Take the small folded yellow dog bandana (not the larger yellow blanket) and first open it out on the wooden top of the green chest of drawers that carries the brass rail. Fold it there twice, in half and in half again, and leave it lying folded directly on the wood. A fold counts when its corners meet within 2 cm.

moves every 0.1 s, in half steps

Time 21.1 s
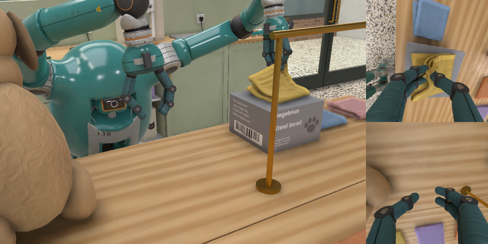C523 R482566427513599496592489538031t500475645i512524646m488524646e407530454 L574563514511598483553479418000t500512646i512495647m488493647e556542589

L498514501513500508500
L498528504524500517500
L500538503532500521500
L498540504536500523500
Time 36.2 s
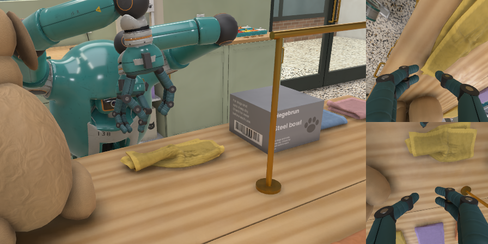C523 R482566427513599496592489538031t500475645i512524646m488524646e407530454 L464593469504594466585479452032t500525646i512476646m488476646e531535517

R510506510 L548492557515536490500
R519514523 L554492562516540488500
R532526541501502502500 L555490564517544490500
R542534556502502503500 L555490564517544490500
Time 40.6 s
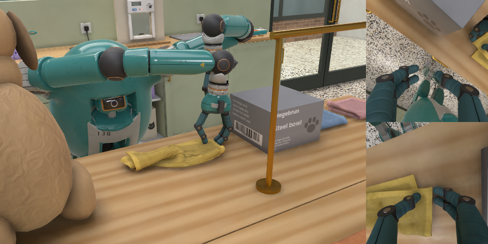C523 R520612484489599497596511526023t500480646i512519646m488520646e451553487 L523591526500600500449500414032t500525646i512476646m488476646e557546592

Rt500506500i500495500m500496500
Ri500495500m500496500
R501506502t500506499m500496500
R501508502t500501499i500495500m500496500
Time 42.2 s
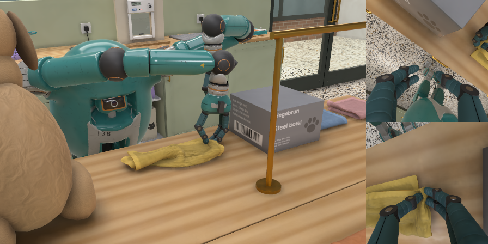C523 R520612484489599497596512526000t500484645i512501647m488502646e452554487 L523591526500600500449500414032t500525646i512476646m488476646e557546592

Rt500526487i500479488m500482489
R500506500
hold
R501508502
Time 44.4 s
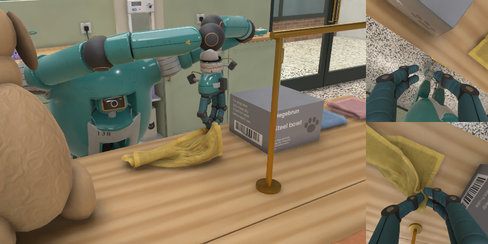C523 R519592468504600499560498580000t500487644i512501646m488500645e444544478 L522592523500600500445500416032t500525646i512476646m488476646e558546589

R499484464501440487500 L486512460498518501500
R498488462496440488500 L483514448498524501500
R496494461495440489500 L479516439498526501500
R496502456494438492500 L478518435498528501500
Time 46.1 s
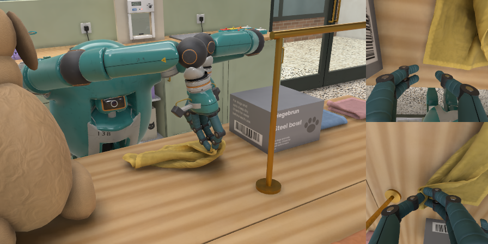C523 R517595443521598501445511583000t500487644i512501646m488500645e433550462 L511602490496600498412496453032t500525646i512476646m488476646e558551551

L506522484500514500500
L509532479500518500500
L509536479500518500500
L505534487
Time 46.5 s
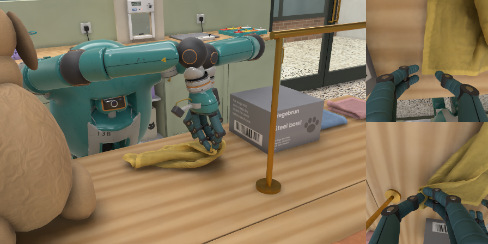C523 R517595443521598501445511583000t500487644i512501646m488500645e433550462 L513609486496600499406496465032t500525646i512476646m488476646e558555548

L501528494
L500516500
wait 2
L500500500
hold
L500502500
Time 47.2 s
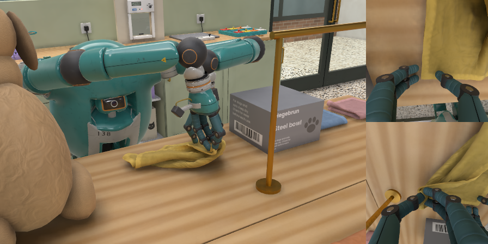C523 R517595443521598501445511583000t500487644i512501646m488500645e433550462 L513612485496600498407496465032t500525646i512476646m488476646e559557547

L500506500
L500506500
L500506500
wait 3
R500500500 Lt500495500i500504500m500504500
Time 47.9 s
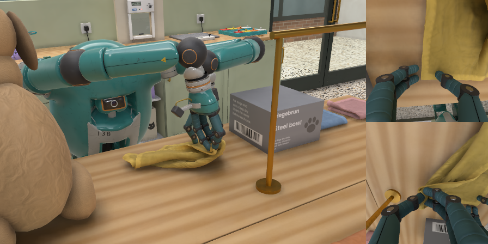C523 R517595444521598501445511583000t500487644i512501646m488500645e433550462 L513612485496600498407496465032t500525645i512476646m488476646e559557547

hold
Lt500495500i500504500m500504500
Lt500495500i500504500m500504500
Lt500495500i500504500m500504500
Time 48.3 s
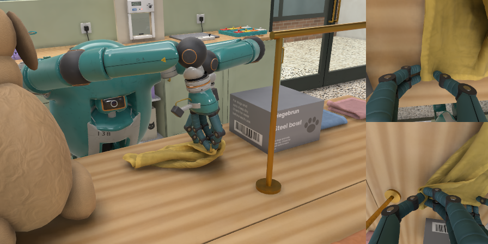C523 R517595444521598501445511583000t500487644i512501646m488500645e433550462 L512612485496600498407495465023t500521646i512481646m488481646e559557547

L503508500t500495500i500504500m500504500
Lt500495500i500504500m500504500
L503506500t500500499i500504500m500504500
Lt500501500i500504500m500504500
Li500504500m500504500
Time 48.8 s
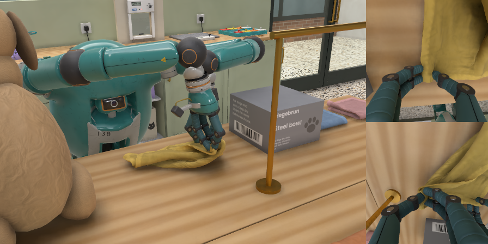C523 R517595444521598501445511583000t500487644i512501646m488500645e433550462 L512612485496600498407495465015t500518645i512486646m488486646e559557547

Li500504500m500504500
Li500504500m500504500
Li500504500m500505500
Li500504500m500505500
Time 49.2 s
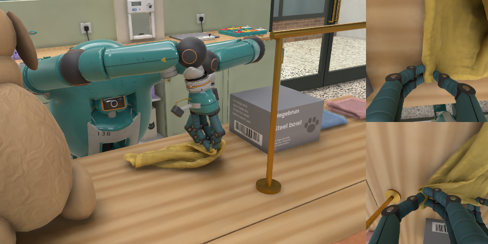C523 R517595444521598501445511583000t500487644i512501646m488500645e433550462 L512612485496600498407495465011t500519645i512490646m488491646e559557547

Li500505500m500505500
Li500505500m500505500
Li500505500m500505500
L500508500i500505500m500506500
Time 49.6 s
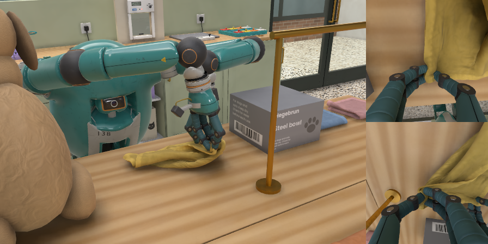C523 R517595444521598501445511583000t500487644i512501646m488500645e433550462 L513612485496600498407495465008t500519645i512495647m488494647e559557547

L500508500i500505500
L500506500t500489497i500507497m500509496
Lt500479491i500514492m500517491
Lt500471485i500519488m500523486
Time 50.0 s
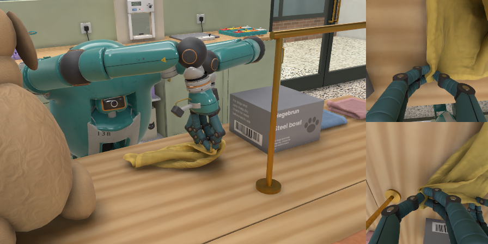C523 R517595444521598501445511583000t500487644i512501646m488500645e433550462 L513612485496600498407496465004t500519646i512500646m488496647e559557547

Lt500472486i500516490m500522487
L501504502m500519489
Lt500475487
L501506502
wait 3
L501508502
hold
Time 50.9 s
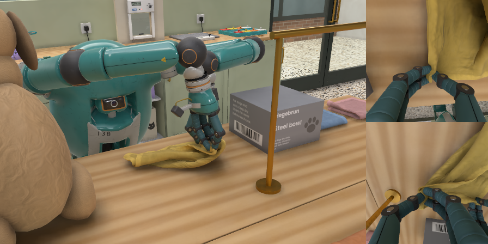C523 R517595444521598501445511583000t500487644i512501646m488500645e433550462 L512612485496600498407495465000t500516644i512501644m488500645e559557547

L501506502
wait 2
R502490499496500501500 L500492500
R500480497491500501500 L497474500
R500466497484500502500 L492452496
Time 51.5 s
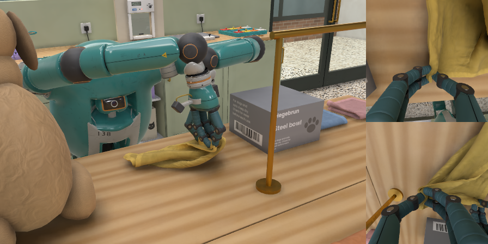C523 R517593443520598496445515582000t500487644i512501646m488500645e433548462 L512608485496600498407496465000t500516644i512501644m488500645e558556547

R501452494478500504500 L488436497
R500438493471502504500m500484491e508452529 L479428498497496500500
R497432490468502503500 L470424499494490499500
R490430485472500503500 L461418501492486499500
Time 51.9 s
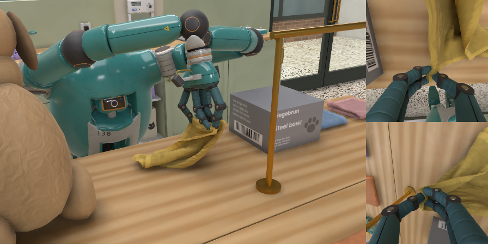C523 R517580441518596477446529579000t500487644i512501646m488500645e434539468 L508594485496600496408495461000t500516644i512501644m488500645e556550544

R479434481478500504500 L454416501490484497500e478452484
R468438476488498504500 L448416500490484497500
R460442475 L446416497489484498500
R456444473501498502500 L443422492487490499500
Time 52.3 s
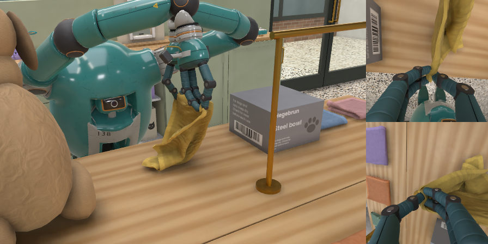C523 R509565435516593468444535575000t500487644i512501646m488500645e430532468 L495573484499599486414492450000t500516644i512501644m488500645e551540540

R453448472501496502500 L438428485487498502500
R453450472501496502500 L433432479487502502500
R453448472e468472493 L429434477487504502500
R453448472500498503500e472474498 L429436477487504502500
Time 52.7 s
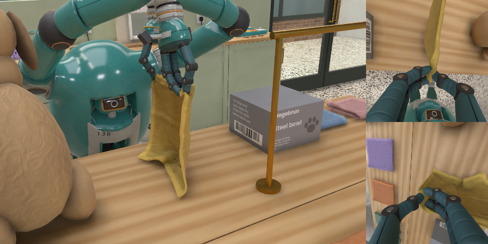C523 R498553429516594469442534574000t500487644i512501646m488500645e422526465 L480558480498597476413487453000t500516644i512501644m488500645e541531532

R454450474500496503500e474478499 L429438477487506502500
R461456476 L432440477487506502500
R468464479500498500500 L439446480488504501500
R476474483 L453460487491502501500
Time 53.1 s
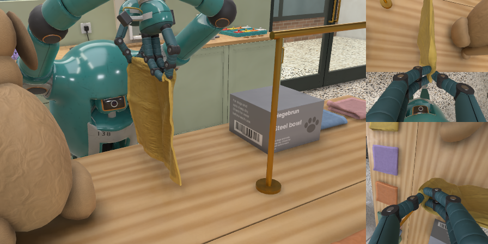C523 R490544425516594469440534572000t500487644i512501646m488500645e418522465 L466545475496595468412482457000t500516644i512501644m488501645e530523525

R485484489500500500500 L470474492494502502500
R495492493 L485486496
hold
hold
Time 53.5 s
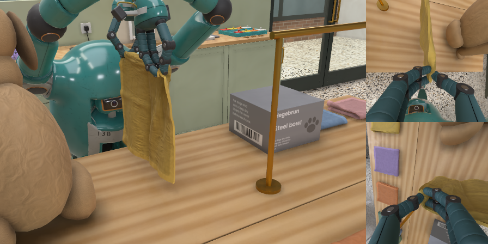C523 R488542424516594470439533572000t500487644i512501646m488500645e417521465 L463543474495594466412480457000t500515644i512501644m488501645e526521523

hold
R506518498506496501500 L507518503e510502507
R511536502511490502500 L515536504502502499500
R522558506516486501500 L526556506506502498500
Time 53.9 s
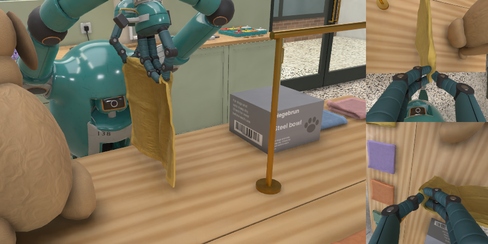C523 R489547425516596476435529571000t500487644i512501646m488500645e417523464 L465548474496594467411481458000t500515644i512501644m488501645e528522524

R531574510519484499500 L539572509509500499500
R544582517516486498500 L550582518512500499500
R555584525510490497500e519538492 L557582525512500499500
R558584530507492495500 L560582529512500499500
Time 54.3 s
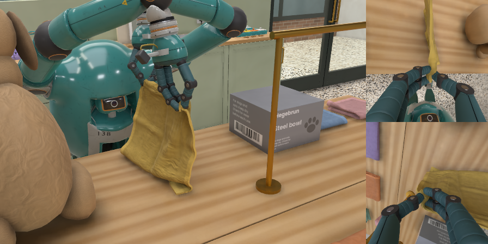C523 R500565429520597487429523567000t500487644i512501646m488500645e421532460 L476565478497597475411485456000t500515644i512501644m488500645e538531527

R557582528507494495500 L560582529513500498500
R557582525507494495500 L559582527513500498500
R559580527505494494500 L560580529513500498500e541540540
R560574529506494491500 L561572530513500498500e539532548
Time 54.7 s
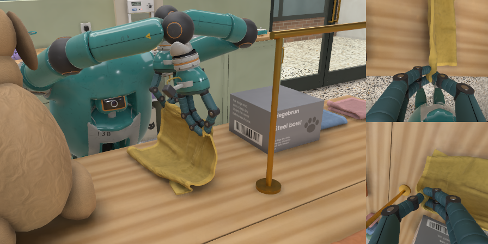C523 R513583435524597493427523564000t500487644i512501646m488500645e428542460 L489583485498599484411491455000t500515644i512501644m488500645e549541535

R557566528505494489500 L560566529512500499500
R557560528502496486500 L557560528510500500500
R558558530503500483500 L559556531509500499500
R558554530503500483500e517532507 L561552530509500499500
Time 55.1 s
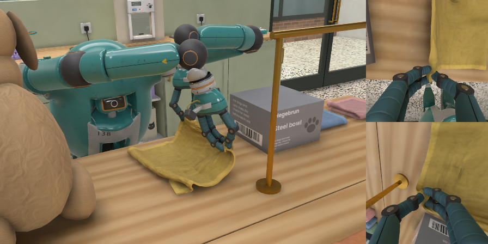C523 R526596442534594496429529564000t500487644i512501646m488500645e433551461 L503597491499600491411495455000t500515644i512501644m488500645e556548546

R558552530502500482500e519528509 L561552530510500497500
R558552530502500482500 L559552531510500497500
R554550528503498483500 L555550529509500499500
R542538521501500487500 L543540523507500500500
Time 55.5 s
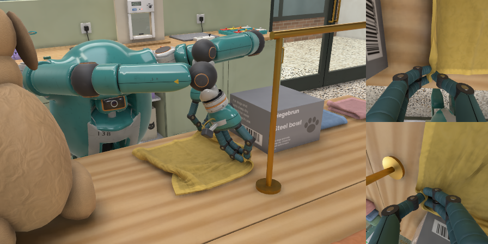C523 R537606447545589497432536564000t500487644i512501646m488500645e438558464 L514607497500600498411499454000t500515644i512501644m488500645e560553558

R530526515500500490500 L530528515504500499500
R515514507 L515514507
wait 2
Lt500476488i500515491m500517490
R500500500t500517492i500488493m500491495 Lt500481492i500508495m500510494
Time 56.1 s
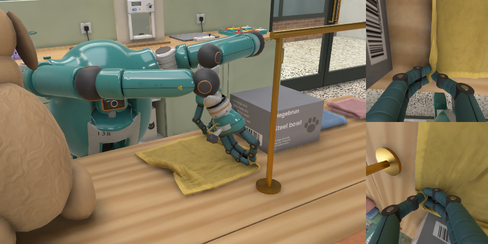C523 R541609449548587497433539564000t500487644i512501646m488500645e440561465 L519610499500600500411500454000t500515644i512501644m488500645e561554561

Rt500505498i500504498m500506500 L500500500t500493498i500494500m500495499
Rt500496501i500515500m500515502 Lt500501501i500484502m500485501
Rt500494502i500516501m500517502 Lt500504501i500483502m500484501
Rt500493502i500515501m500514501 Lt500505502i500485502m500485502
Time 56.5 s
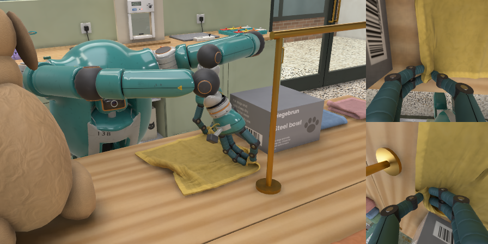C523 R541609449548587497433539564013t500484645i512514646m488514646e439561465 L519610499500600500411500454013t500516645i512486646m488486646e561554561

Rt500497501i500506501m500507501 Lt500503501i500494501m500493501
Rm500501500 Li500499500m500499500
hold
Ri500502501
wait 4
R500498500 L500498500
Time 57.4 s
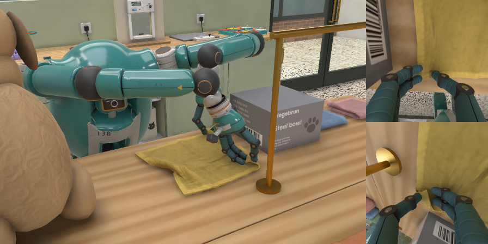C523 R541609449548587497433539564018t500482646i512516646m488517647e439561466 L519610499500600500411500454018t500518646i512483647m488483646e561554561

R501484502 L501492502
R500466500501502502500t500496500i500507501m500504500 L503482500
R491452494507510503500t500493500i500508500m500507500 L503468500
R481452487512522503500i500506500 L500458500t500504500i500496500m500496500
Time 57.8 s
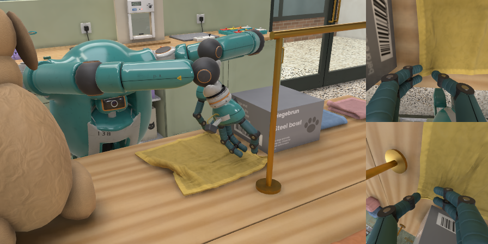C523 R540602448547588498437536569027t500477646i512523647m488521647e440558467 L519605499500600500411500454018t500518646i512483647m488483646e561553561

R470464479517538507500 L482460488t500507500i500493500m500493500
R461482476523552511500 L461468476e488484452
R456492473525556511500 L447480467
R455494471524558513500e482482486 L440492464
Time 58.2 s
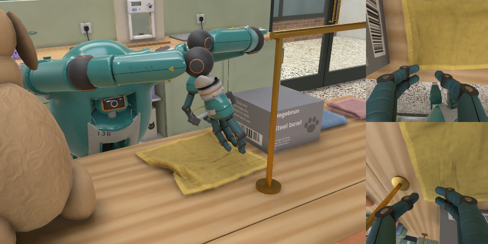C523 R531598443539592497466518592032t500475646i512524647m488524647e437554464 L510599494500600500411500454031t500525646i512476647m488477646e559550553

R455494471521558512500e485482489 L440496464
R456496473520558510500e482486486 L440496464
R455502471520560510500e482490486 L439500463
R455500468520560510500 L440500461
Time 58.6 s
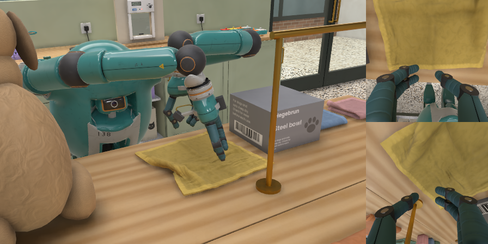C523 R521597437530595496510501600032t500475646i512524647m488524647e432551461 L496598486500600500411500454032t500525646i512476647m488476646e553550537

R459500470520560510500 L440504461500498497500
R459508470518560512500 L440508461502496496500
R460510467515560511500 L440510461502494496500
R460512467514562510500 L442512460502494496500e450494440
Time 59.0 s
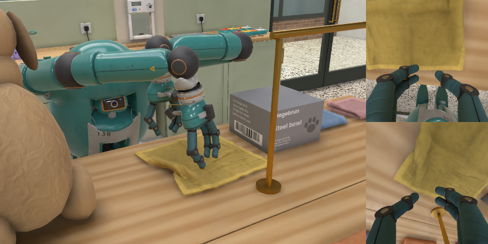C523 R512599430521598497554491584032t500475646i512524647m488524647e430551459 L483601478503600502413504451032t500525646i512476647m488476646e543550522

R460514467514562510500 L442510460502496496500
R461514469513560511500 L443510462502496496500
R463514470511560512500 L450510467500496497500
R466510473510556510500 L460508472500496497500
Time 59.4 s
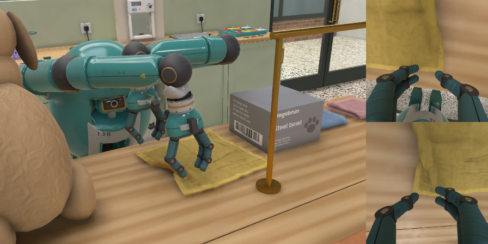C523 R503602423513599499586489550032t500475646i512524647m488524647e429552457 L471603470506600504414507449032t500525646i512476647m488476646e531549510

R473508480506542508500 L472504481
R482506486503526505500 L482502488
R493504493501514502500 L491502494500498500500
hold
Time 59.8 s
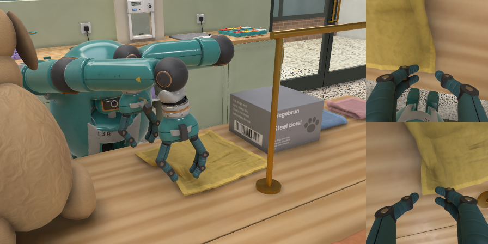C523 R499603420510599500594491533032t500475646i512524647m488524647e428553457 L468603467507600505415508447032t500525646i512476647m488476646e526549506

R500500500
hold
R500502500
R500510500 L500508500
R500518500e498498497 L499518498
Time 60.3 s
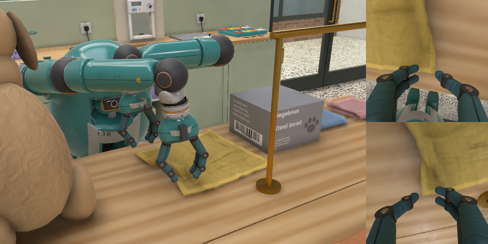C523 R499604420510599500594491533032t500475646i512524647m488524647e428554456 L468604467507600504415508447032t500525646i512476647m488476646e526550506

R500526500 L497526500
R502528499499500498500 L497530500
R500530500 L497528500
R503522500497500500500 L497520500
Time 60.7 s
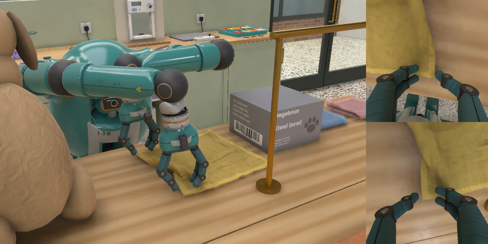C523 R499609420510599499594490533032t500475646i512524647m488524647e427555455 L467609467507600505415508447032t500525646i512476647m488476646e526553505

R501512502 L498512501
hold
R499500498
hold
